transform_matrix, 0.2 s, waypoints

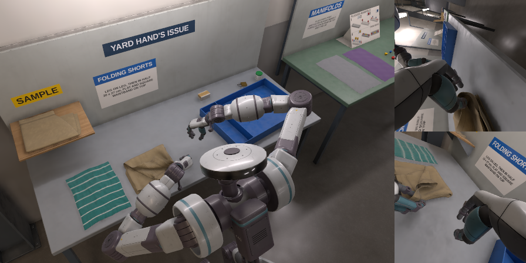R 675 -194 944, 0 0 -100, 82 57 0, 30, tips 21 33 153, 30 83 155, 6 84 154. L 602 -25 870, 72 3 -70, -7 100 -3, 31, tips 22 -32 153, 30 -84 154, 6 -84 154. Base. Camera -363 493 2328, 57 -38 -73, -53 -85 2
right matrix: -0.569 0.822 -0.002 0.675 0.822 0.569 0.000 -0.194 0.001 -0.002 -1.000 0.944; gripper: 0.030; thumb: 0.021 0.033 0.153; index: 0.030 0.083 0.155; middle: 0.006 0.084 0.154
left matrix: -0.694 -0.068 0.717 0.602 -0.068 0.997 0.028 -0.025 -0.717 -0.030 -0.696 0.870; gripper: 0.031; thumb: 0.022 -0.032 0.153; index: 0.030 -0.084 0.154; middle: 0.006 -0.084 0.154
base: 0.000 0.000 0.000

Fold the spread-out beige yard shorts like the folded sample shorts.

right thumb: 0.021 0.034 0.153
left matrix: -0.693 -0.067 0.717 0.575 -0.069 0.997 0.027 -0.026 -0.717 -0.030 -0.696 0.897; gripper: 0.042; thumb: 0.021 -0.026 0.153; index: 0.030 -0.089 0.154; middle: 0.006 -0.090 0.154
